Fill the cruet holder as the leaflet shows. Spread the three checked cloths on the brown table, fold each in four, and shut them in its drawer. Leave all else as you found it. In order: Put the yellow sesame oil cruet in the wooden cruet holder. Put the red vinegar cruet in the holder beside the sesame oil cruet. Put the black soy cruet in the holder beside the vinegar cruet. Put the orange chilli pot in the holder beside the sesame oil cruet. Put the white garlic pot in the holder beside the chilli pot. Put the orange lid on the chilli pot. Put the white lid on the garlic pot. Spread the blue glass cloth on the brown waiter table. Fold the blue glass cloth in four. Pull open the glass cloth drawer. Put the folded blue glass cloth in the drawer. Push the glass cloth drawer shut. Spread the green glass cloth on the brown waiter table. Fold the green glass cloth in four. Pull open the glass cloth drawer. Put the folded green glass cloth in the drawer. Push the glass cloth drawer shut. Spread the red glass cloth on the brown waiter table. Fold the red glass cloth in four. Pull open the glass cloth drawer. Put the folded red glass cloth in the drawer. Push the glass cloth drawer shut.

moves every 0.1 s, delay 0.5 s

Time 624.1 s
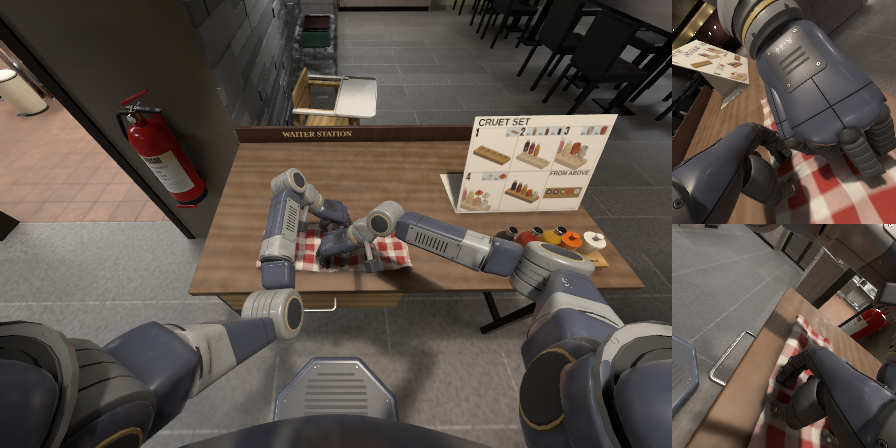C553 R495657335500600500400500507025t515526624i524566626m506566625r490540566l478539559e588595299 L496657362500600501400500493028t515476624i524433625m506433625r490460566l478461560e466616288 E500554

Rt500505500i500493499m500494500 Lt500494500i500506500m500505500
Rt500506500i499494499m500495500 Lt500494500i500506500m500505500
R501503499t500502499i499494498m500494499 Lt500493499i499506499m500505500
Rm500494499 Lt500496499i499507499m500505500
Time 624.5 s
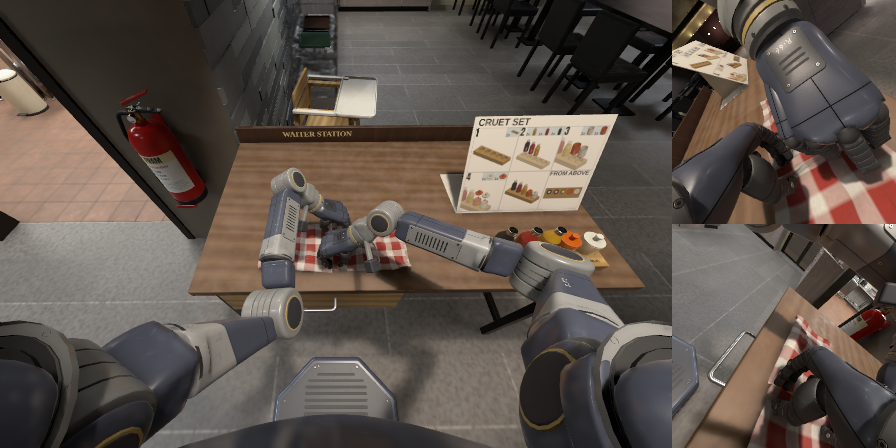C553 R495656335499600500400499507014t515530625i524558626m506561625r490540566l478539559e588595299 L496657362500600500400500493020t515473625i524438625m506438625r490460566l478461560e466616289 E500554

Rm500494500 Lt500497499i499503499m500506499
Rm500495500 Lt500491497i499504498m500503498
Rt501509498i498498499m499497498 Lt502477492i498510496m499508495r500499498l500499498
Rt502522493i497492497m499492495r500500498l501501498 Lt503466486i496515494m498514492r500500497l501500497
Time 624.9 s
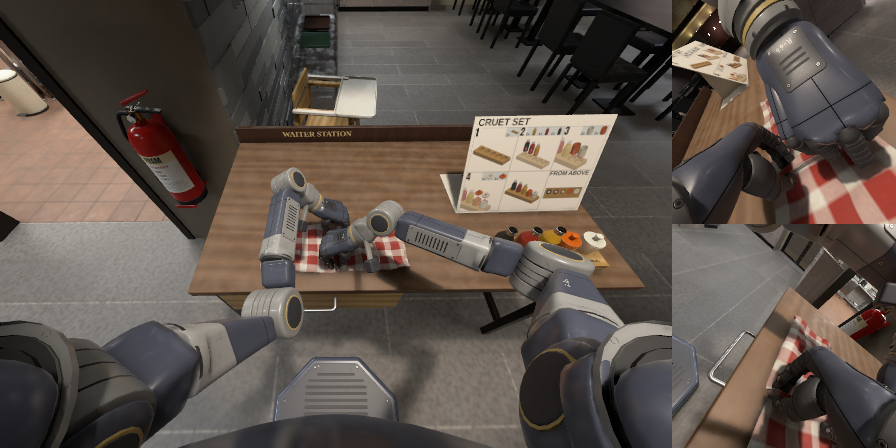C553 R495656335499600500400500507006t515533625i525552626m506556626r490540566l478539559e588595299 L496657362500600500400500493011t515469625i524442626m506443625r490460566l478461560e466616289 E500554

R501503499t504534486i495487494m498487491r500500497 Lt504465484i496516493m498515492r500500497l501499497
Rt505535484i495485493m498485491r500500497l501501497 Lm500514492r500500497l501499498
R500504499t505535483i495484492r500500497 Lr500500497l500500498
Rt505535483r500500497l500500498 Lt502467484m497515492r500500497l500500498
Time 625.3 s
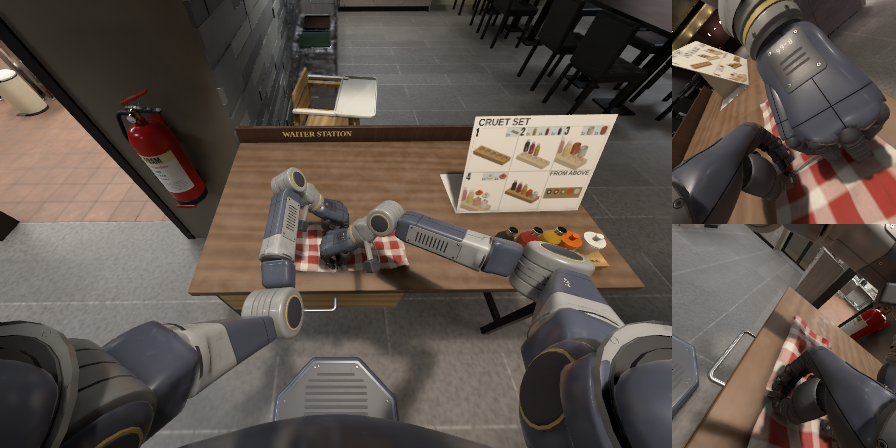C553 R495656335500600500400500507003t515532625i525549625m507551626r490540566l478539559e588595299 L496656362500600500400500494007t515469625i524446626m507446626r490460566l478461560e466616289 E500554

Ri495483492m497485491r500500497l500500498 L499504498r500500497l500500498
Rr500500497l500500498 Lr500499497l500499498
Rt505535483r500501497l500501498 L499505498l500499498
Rl500501498 Ll500499498
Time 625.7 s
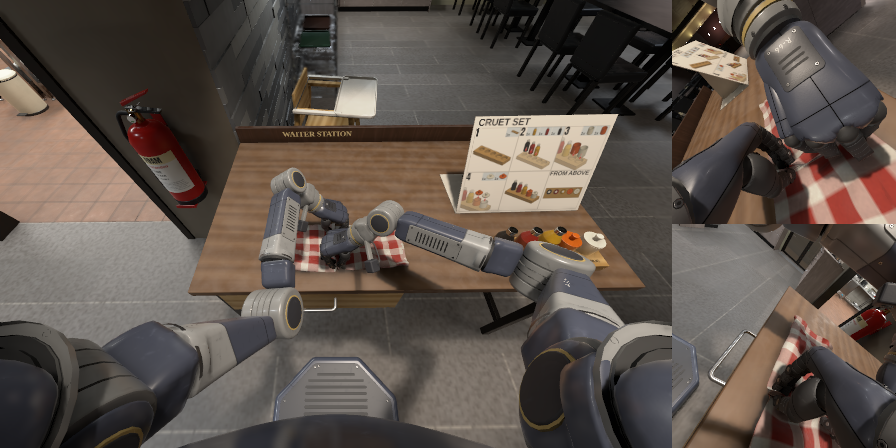C553 R495656335500600500400500507000t515535625i524549625m507549625r490540563l479540557e588595299 L496657362500600500400500494000t517463624i525449625m507448625r490460562l479460556e466616289 E500554

Rt505536483r500501498l500501498 Lr499499499
Rm497484491r500501498l500501498 Ll500499499
Ri495483492 Lr500499499
Rr500501499 Lr500499499
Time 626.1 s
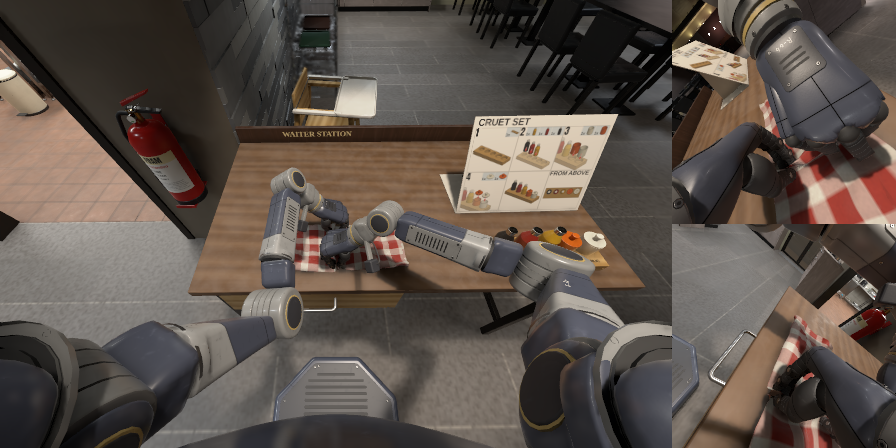C553 R495657335500600500400500507000t514535624i523549625m507549625r490540560l479540555e588595299 L496657362500600501400500493000t518463624i526449625m508448625r490460559l479460554e466616289 E500554

Rr500502499 Lr500499499
hold
Rt505537483
Rm497484491 Lr500499500
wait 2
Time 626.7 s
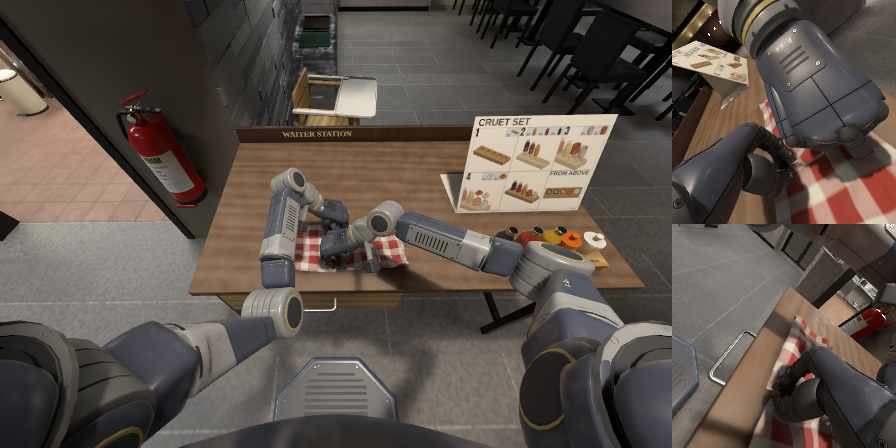C553 R495657335500600500400500507000t515534625i524548625m507549625r490543556l478542551e588595299 L496657362500600501400500493000t518463624i526449625m508448625r490458556l478458551e466616289 E500554

Rm497483490
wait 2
R501501499 L499502498
R501497499 L499498498
R501492499 L499493498
R500487498t505538482i493483492 L500486498t502466484i493515493
R500483498 L500482499
R500481499 L500480499m497516491
R500480499 L500480499i492514494
R500480499 L500480500t502465483m497517490
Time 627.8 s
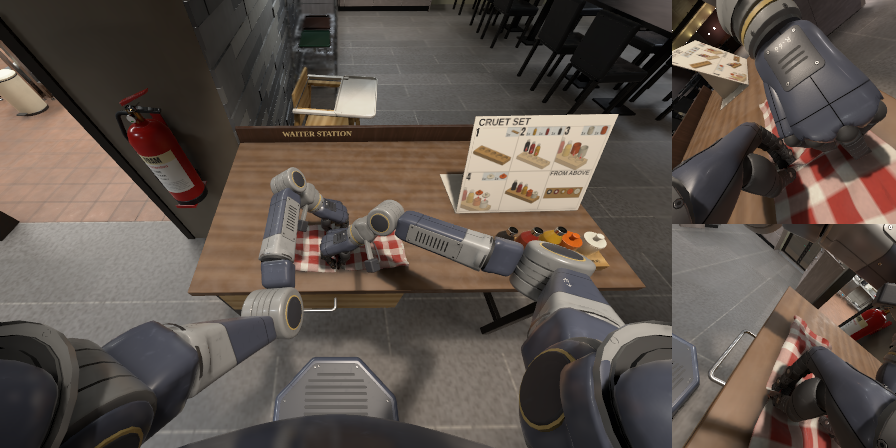C553 R495656335500600500400500507000t515535625i524548625m507549625r490543555l478542551e588595299 L495657361500600500400500494000t518463624i526449625m508448625r490457556l478458551e466616288 E500554

R500481499e503489505 L499480500
R500481499 L499480499
R500483499 L500483499499499501500i492514493
R500486498 L500486499i492515493
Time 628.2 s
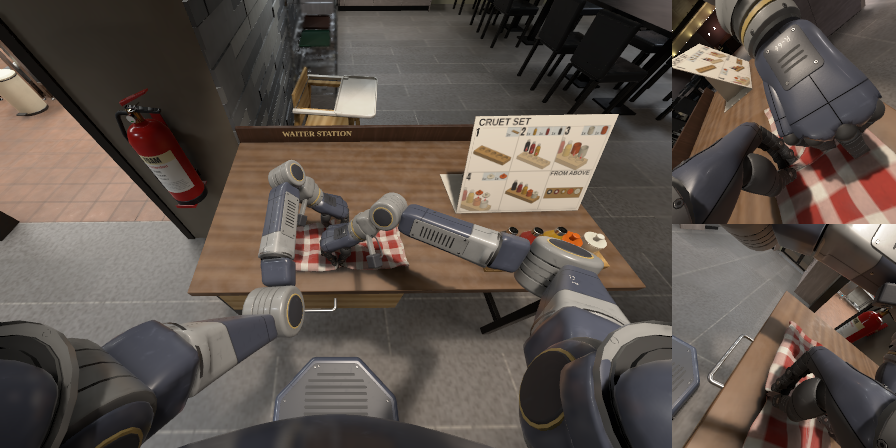C553 R496649335500600500400500507000t515534625i525547625m507549626r490543555l478542551e590592299 L495650361500600500400500493000t518463624i528450625m507447626r490457556l478458551e467615289 E500554

R500490498 L499490499500500500500
R500494499 L499493499i495517492
R499497499 Li501519491
R499499499
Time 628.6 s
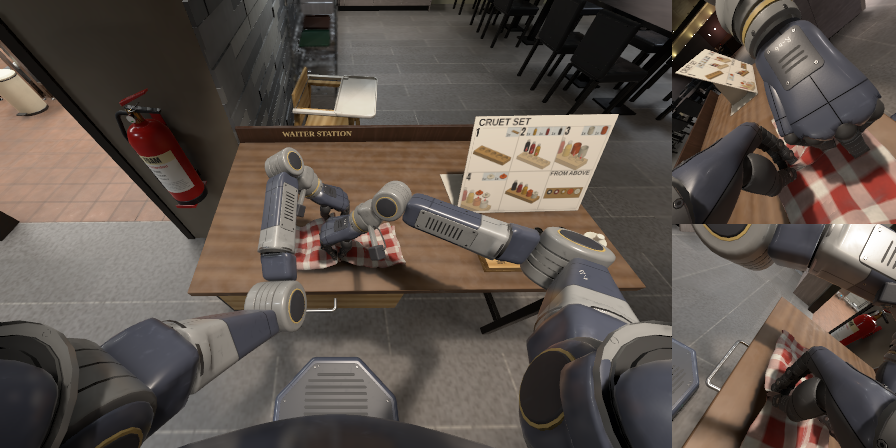C553 R496641334500600500400500507000t515534625i525547625m507549626r490543555l478542551e591588301 L495641361500600500400500494000t518463625i528450625m508448625r490457556l478458551e468613291 E500554

hold
L500499499i497519491
hold
hold
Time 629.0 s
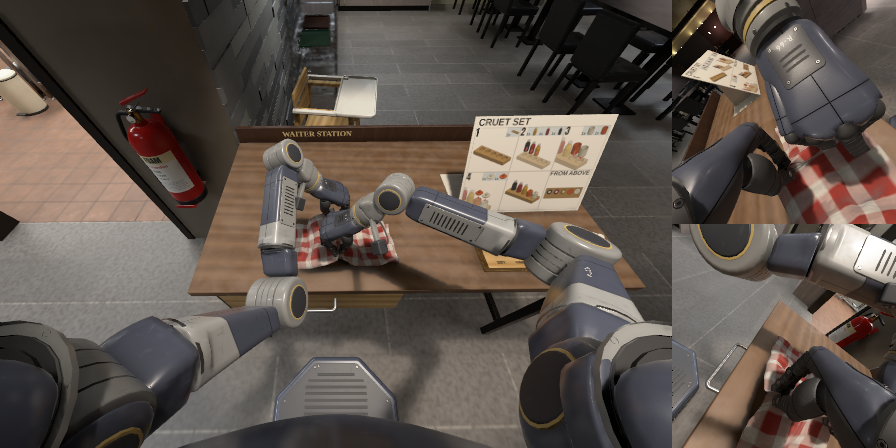C553 R496636334500600499400500507000t515534625i525547625m507549626r490543555l478542551e591586302 L495636361499600500400499493000t517462624i518447626m507449625r490457556l478458551e468612292 E500554

hold
R500496499 L500496499
R500492499 L500492499
R501487499501501499500 L500487500
R501483499 L501484500
R501480499e503489504 L501480499
R501479499e502488505 L502478499
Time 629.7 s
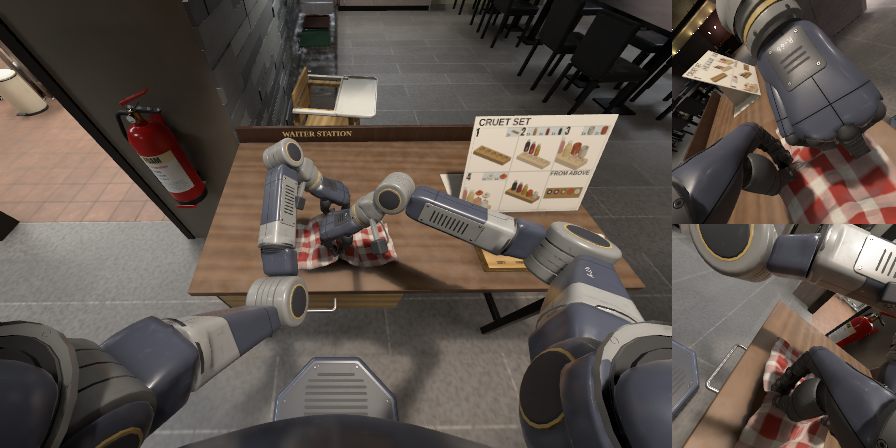C553 R496636334500600499400500507000t515534625i525547625m507549626r490543555l478542551e591586302 L496636361499600500400499493000t519462624i522447626m508449625r490457556l478458551e468612292 E500554

R501477499e502489504 L502477499
R501477499e502488504 L502477499
R501477499 L501477499
R501478499 L502477499
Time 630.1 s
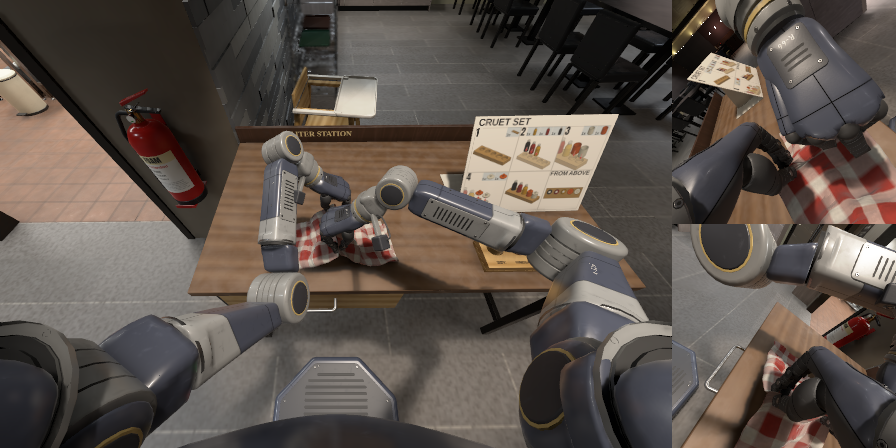C553 R496631334501600500400501508000t515534625i525547625m507549626r490543555l478542551e592584303 L496631361499600500400499493000t519462624i522447626m508449625r490457556l478458551e469610294 E500554

R502478499 L502477500
R502478499 L502478499e507487508
R504478499 L504478499
R506478499 L506478499
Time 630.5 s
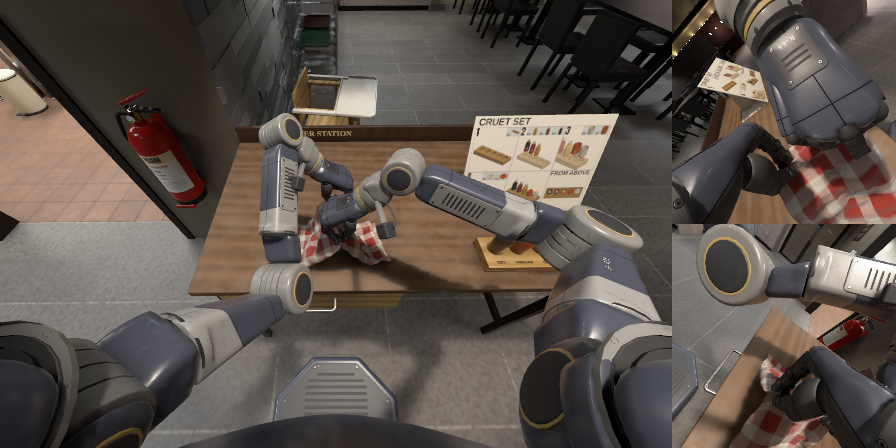C553 R497621335501600500400501508000t515534625i525547625m507549626r490543555l478542551e593578304 L497621361500600500400500493000t519462624i522447626m508449625r490457556l478458551e471606297 E500554

R508479499e505489499 L507479499
R509481499e506489498 L509480499
R510482499e508493496 L511481499
R512483499e508494495 L512482499
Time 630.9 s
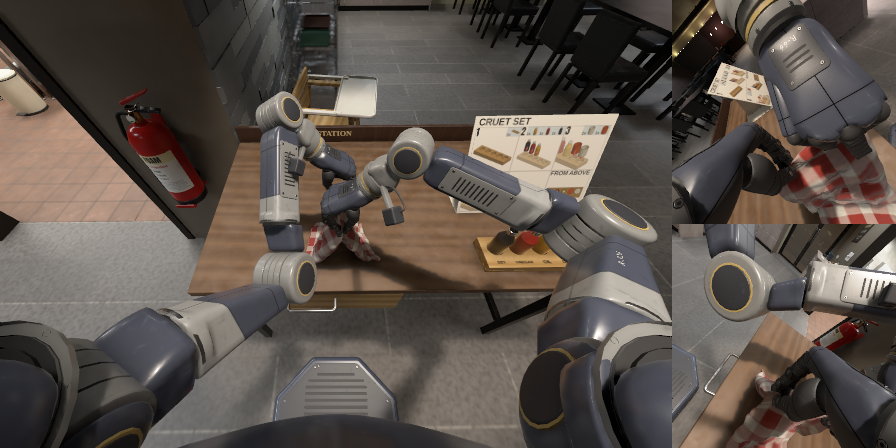C553 R498612335501600500400501508000t515534625i525547625m507549626r490543555l478542551e594574306 L498612361499600500400499493000t519462624i522447626m508449625r490457556l478458551e473601301 E500554

R514486499e510495493 L514486499
R516489499 L517489499501500499500
R518493499500500500500 L519493499
R519496499 L519496499
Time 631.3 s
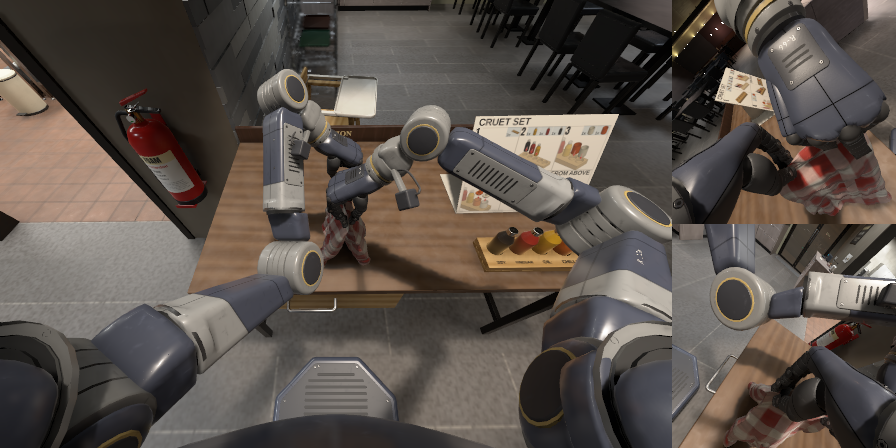C553 R502602335501600500400501508000t515534625i525547625m507549626r490543555l478542551e596569305 L502602361499600500400499493000t519462624i522447626m508449625r490457556l478458551e476596303 E500554

R518498499 L518498498
R515499499 L515499499
R510500499 L510499499
R506500499 L505499499
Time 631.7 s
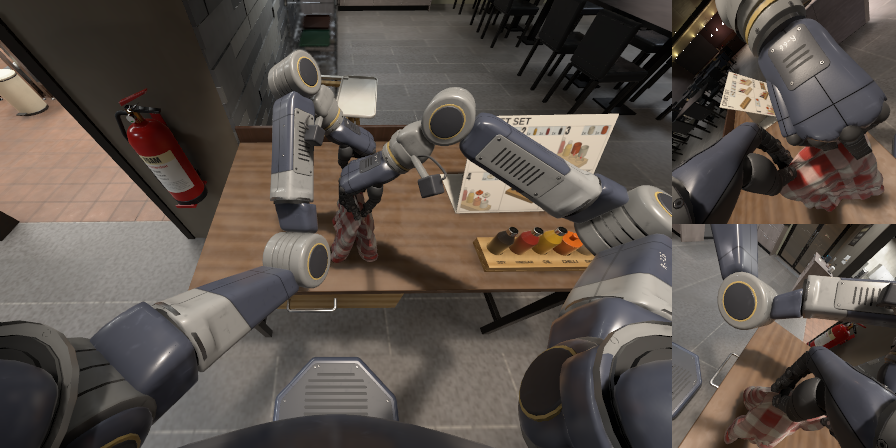C553 R507596335500600500400500508000t515534625i525547625m507549626r490543555l478542551e600567302 L507597361500600499400500493000t519462624i522447626m508449625r490457556l478458551e479592304 E500554

L502499499
hold
hold
hold
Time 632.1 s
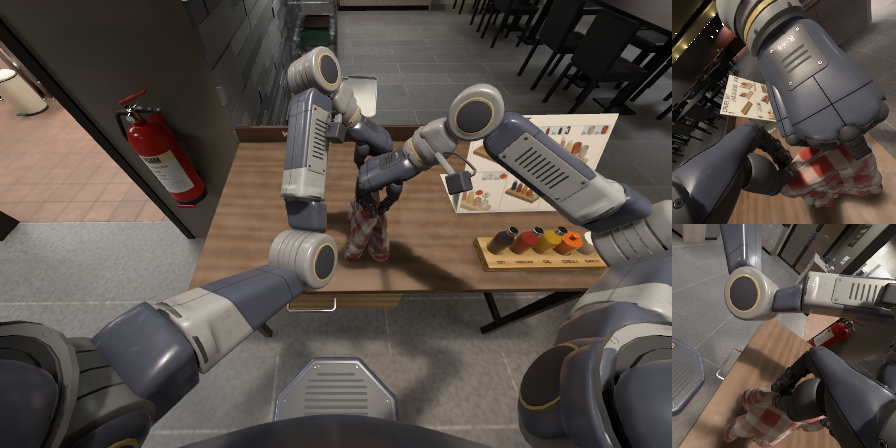C553 R516595335500600500400500508000t515534625i525547625m507549626r490543555l478542551e604568297 L517595361500600500400500493000t519462624i522447626m508449625r490457556l478458551e482590304 E500554

R499499499
hold
hold
hold
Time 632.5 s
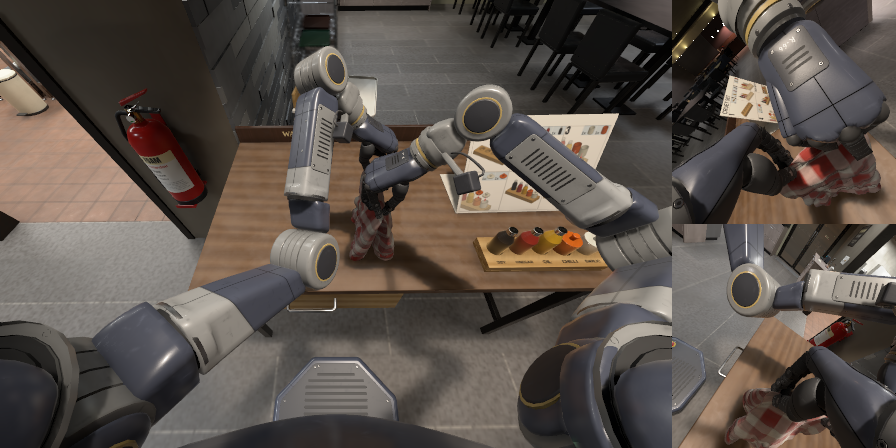C553 R518595335500600500400500508000t515534625i525547625m507549626r490543555l478542551e605569296 L519595361500600500400500493000t519462624i522447626m508449625r490457556l478458551e483589304 E500554

hold
hold
hold
hold
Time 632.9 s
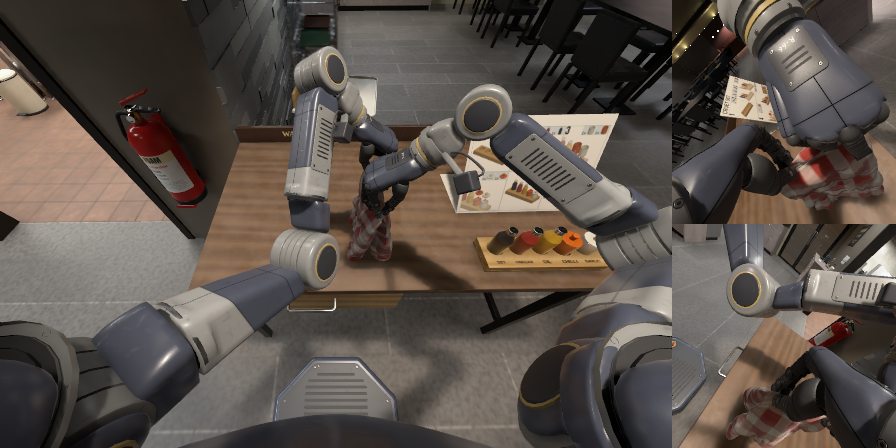C553 R518595335500600500400500508000t515534625i525547625m507549626r490543555l478542551e605569296 L519595361500600500400500493000t519462624i522447626m508449625r490457556l478458551e483589304 E500554

hold
hold
hold
hold
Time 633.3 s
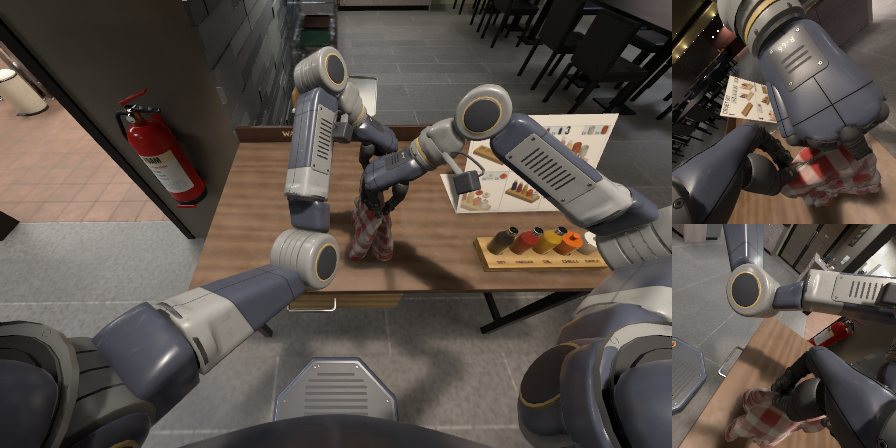C553 R518595335500600500400500508000t515534625i525547625m507549626r490543555l478542551e605569296 L519595361500600500400500493000t519462624i522447626m508449625r490457556l478458551e483589304 E500554

hold
hold
hold
hold
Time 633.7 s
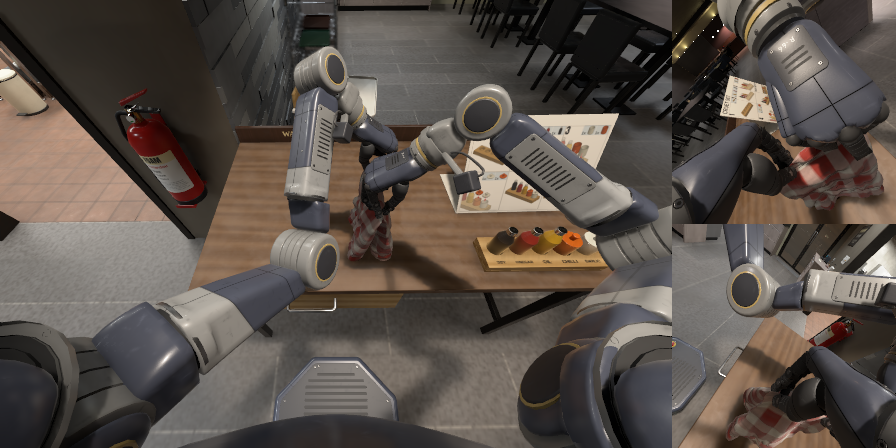C553 R518595335500600500400500508000t515534625i525547625m507549626r490543555l478542551e605569296 L519595361500600500400500493000t519462624i522447626m508449625r490457556l478458551e483589304 E500554

hold
hold
hold
hold
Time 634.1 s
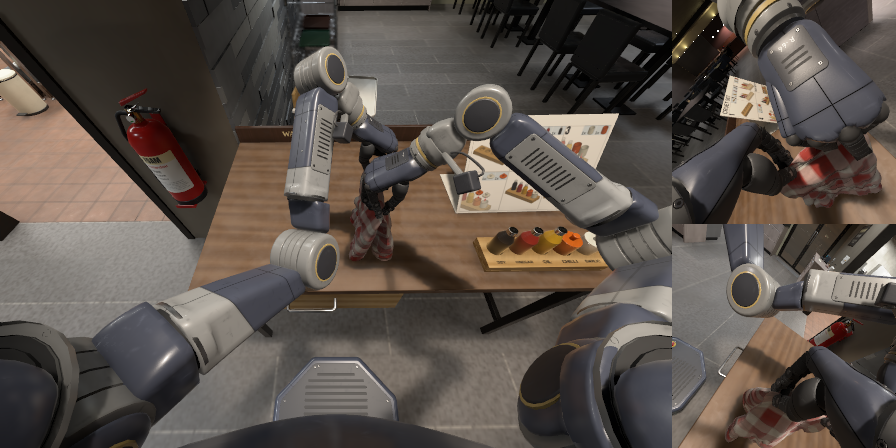C553 R518595335500600500400500508000t515534625i525547625m507549626r490543555l478542551e605569296 L519595361500600500400500493000t519462624i522447626m508449625r490457556l478458551e483589304 E500554

hold
hold
hold
R496501499e499497502 L495500499
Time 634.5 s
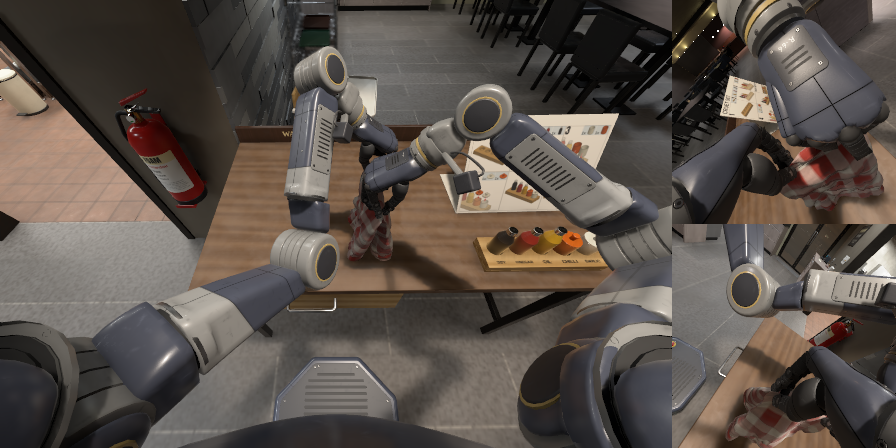C553 R518595335500600500400500508000t515534625i525547625m507549626r490543555l478542551e605569296 L519595361500600500400500493000t519462624i522447626m508449625r490457556l478458551e483589304 E500554

R492502499 L492502498
R487503499 L487503498
R484504499 L483504499500501500500
R481504498 L481504499
R479504498 L479505498
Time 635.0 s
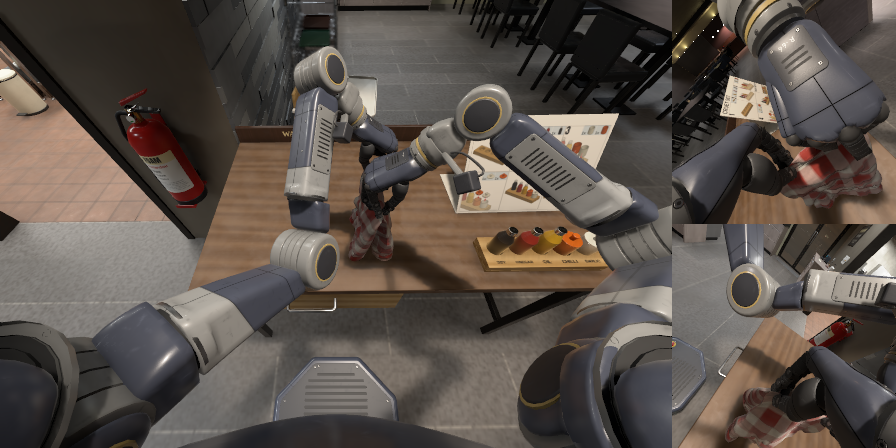C553 R518595335500600500400500508000t515534625i525547625m507549626r490543555l478542551e605569296 L519595361500600500400500493000t519462624i522447626m508449625r490457556l478458551e483589304 E500554

R478505499 L478504498
R478505499e488498512 L478504499
R478505498e487497512 L478505499e477510506
R478505498e487500511 L479506499e468513508
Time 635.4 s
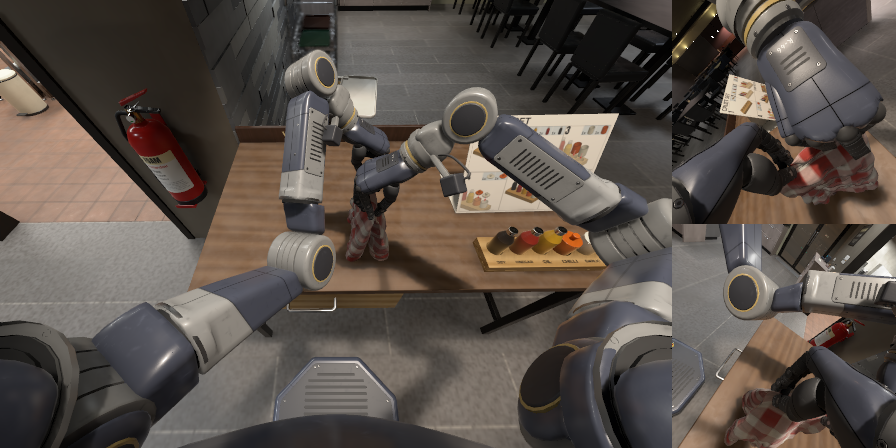C553 R514596335500600500400500508000t515534625i525547625m507549626r490543555l478542551e603568299 L514596361500600500400500493000t519462624i522447626m508449625r490457556l478458551e481591304 E500554

R479507499e486502510 L479508499e471512505
R481509499e487503509 L480509499499500500500e478509502
R482511499e488504508 L482510498e483508500
R483512498e489505507 L483512498
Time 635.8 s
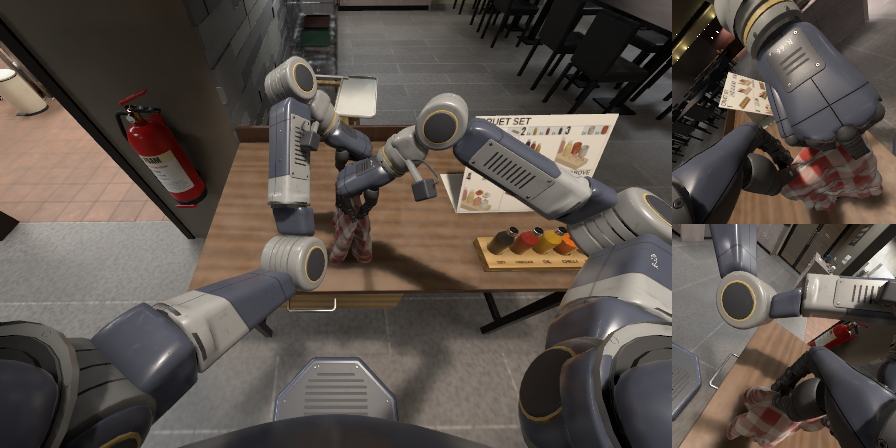C553 R505599335500600500400500508000t515534625i525547625m507549626r490543555l478542551e598568304 L505599361500600500400500494000t519462624i522447626m508449625r490457556l478458551e477594304 E500554

R484513498e489507506 L484513499
R485515499e488506506 L484515499
R485516499 L485515499
R485515499 L485516499
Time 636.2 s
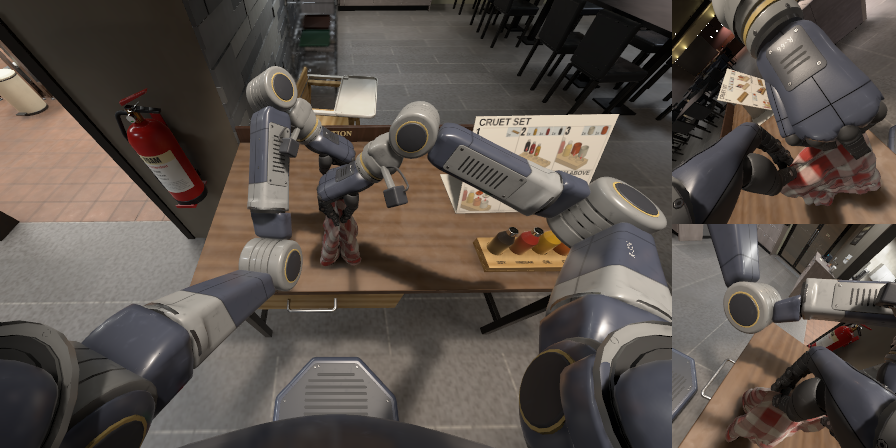C553 R497602335500600500400500508000t515534625i525547625m507549626r490543555l478542551e592568308 L497602361500600500400500494000t519462624i522447626m508449625r490457556l478458551e465600306 E500554

R485515499 L485516499
R485515499 L485515499
R485516498 L485515499
R485516499 L485515499
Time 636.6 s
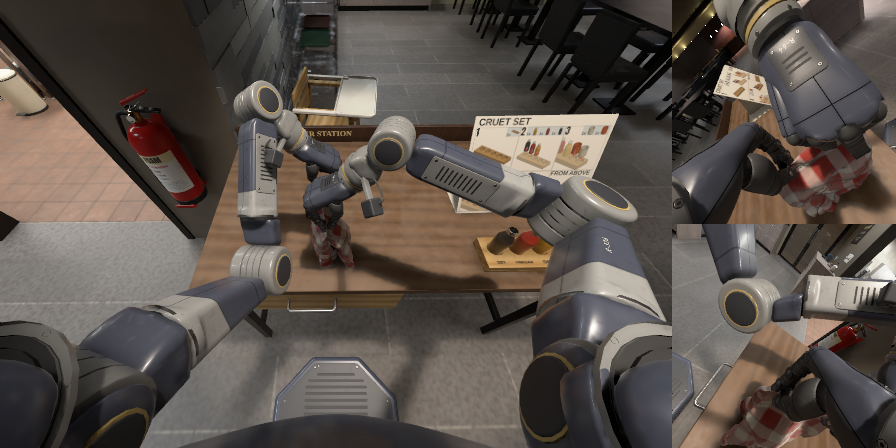C553 R489608335501600500400501508000t515534625i525547625m507549626r490543555l478542551e587570312 L489608361500600500400500494000t519462624i522447626m508449625r490457556l478458551e461604304 E500554

R486515499 L485516499
R486515499e488505504 L486515499
R485515498e487504504 L486515498
R485516499 L486515498
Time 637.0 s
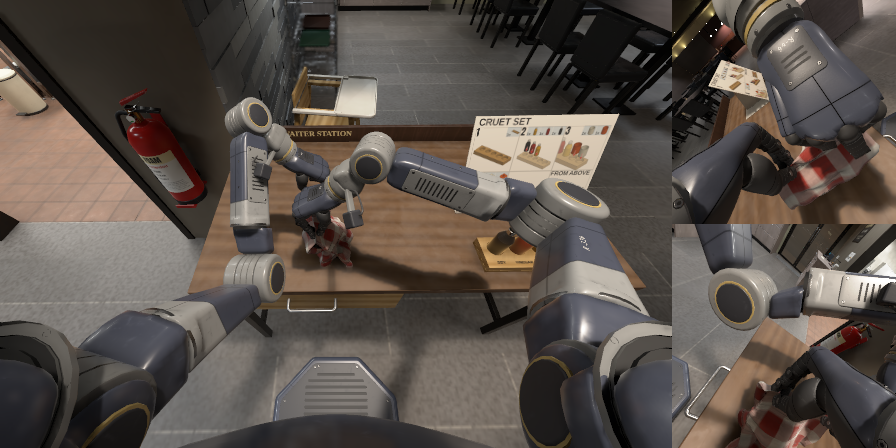C553 R482616335501600500400501508000t515534625i525547625m507549626r490543555l478542551e582574314 L482616361500600499400500494000t519462624i522447626m508449625r490457556l478458551e457608302 E500554

R486516498 L485515499
R486515499 L485516499
R486515499 L486516499
R485515499 L485515499
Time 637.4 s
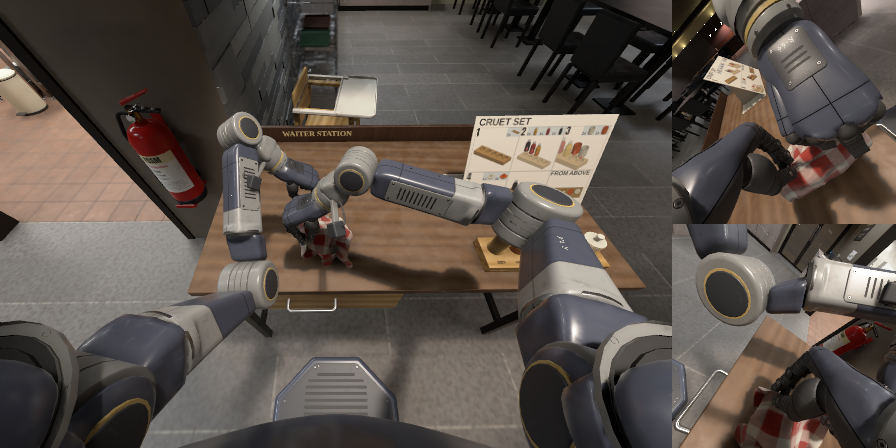C553 R476623335500600500400500508000t515534625i525547625m507549626r490543555l478542551e576577315 L476623361500600500400500494000t519462624i522447626m508449625r490457556l478458551e454610300 E500554

R485516499 L485515499
R486516498 L486515499
R486515498e486503502 L486515499
R486515499 L486515499
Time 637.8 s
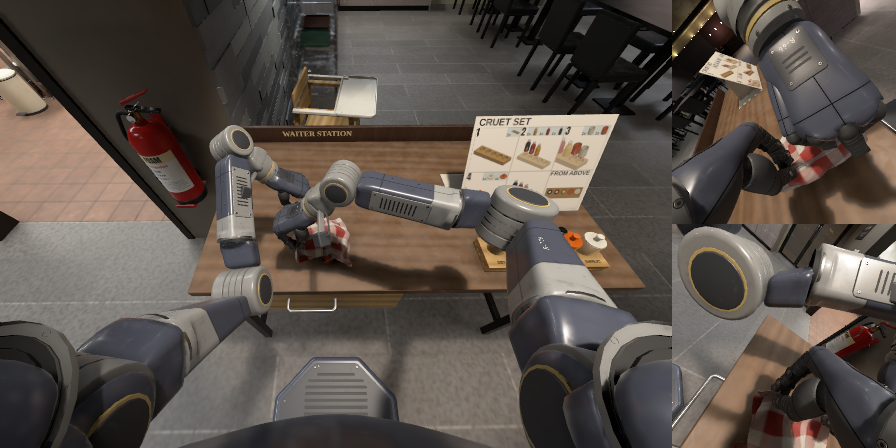C553 R470629335500600500400500508000t515534625i525547625m507549626r490543555l478542551e570580317 L470629361500600500400500494000t519462624i522447626m508449625r490457556l478458551e451613297 E500554

R485514500 L485515499
R485514499 L485514499
R485514499 L485514499
R484514498 L484513499
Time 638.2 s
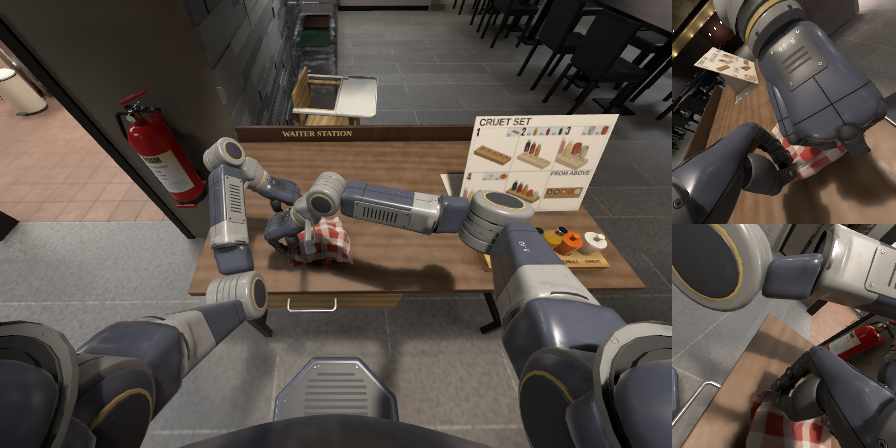C553 R464636335501600500400501508000t515534625i525547625m507549626r490543555l478542551e564583317 L464636361500600499400500494000t519462624i522447626m508449625r490457556l478458551e448615295 E500554

R483512498 L483513498
R484511499 L483512499
R486510499 L485510499
R488508499 L488507499
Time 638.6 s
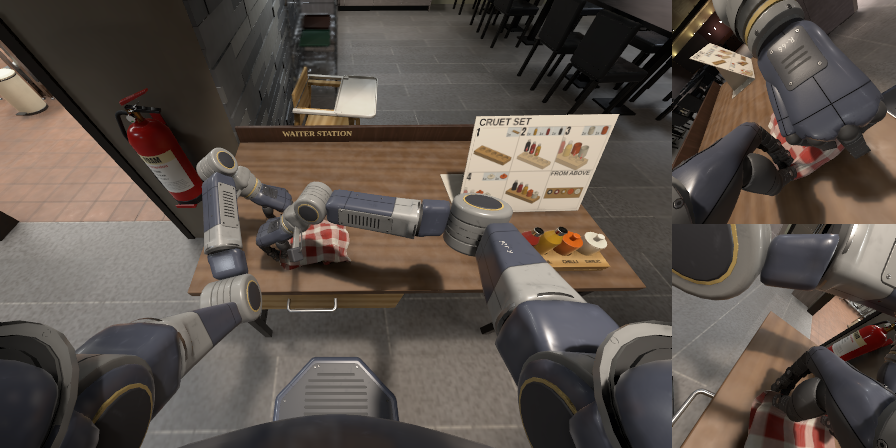C553 R457643335501600500400501508000t515534625i525547625m507549626r490543555l478542551e557585317 L457643361500600500400500494000t519462624i522447626m508449625r490457556l478458551e445616294 E500554

R491506499 L492505499
R495504499 L495503499
L498501499
hold
